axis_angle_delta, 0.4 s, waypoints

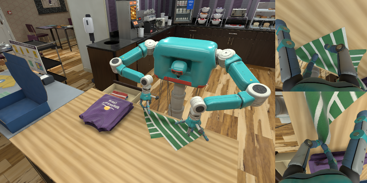R 369 -140 896, 11 2 -99, 69 -72 6, 0, tips 0 -4 121, 96 0 108, 0 9 122, -95 0 110. L 450 209 898, -1 0 -100, 99 -16 0, 27, tips 0 20 123, 95 0 109, 0 -20 123, -96 0 108. Base. Camera 1112 254 1590, -71 -44 -55, -51 86 -2

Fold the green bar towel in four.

right position: 0.0 0.0 0.0; thumb: 0.0 0.5 -0.2; index: 0.0 0.0 0.1; middle: 0.0 -1.0 -0.5; ring: -0.2 0.0 -0.1
left position: 4.5 -3.7 -1.9; rotation: -0.01 -0.02 1.00 12.6; gripper: 2.7; index: 0.1 0.0 -0.2; middle: 0.0 0.0 0.0; ring: 0.0 0.0 0.0
base: 0.0 0.0 0.0
